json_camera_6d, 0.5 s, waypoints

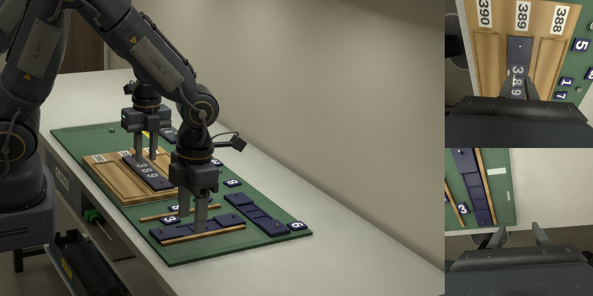R -58 133 1358, -6 93 36, 48 35 -81, 56. L -185 19 1735, -6 93 36, 88 -13 47, 25. Base. Camera 726, 6 -93 -36
{"right": {"position": [-0.058, 0.133, 1.358], "rotation": [0.876, -0.127, 0.465, 0.478, 0.345, -0.807], "gripper": 0.056}, "left": {"position": [-0.185, 0.019, 1.735], "rotation": [-0.479, -0.346, 0.807, 0.876, -0.129, 0.465], "gripper": 0.025}, "base": [0.000, 0.000, 0.000]}

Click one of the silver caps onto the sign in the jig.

{"right": {"position": [-0.058, 0.132, 1.358], "rotation": [0.876, -0.127, 0.465, 0.479, 0.345, -0.808], "gripper": 0.056}, "left": {"position": [-0.240, -0.034, 1.889], "rotation": [-0.479, -0.347, 0.806, 0.876, -0.128, 0.465], "gripper": 0.025}, "base": [0.000, 0.000, 0.000]}
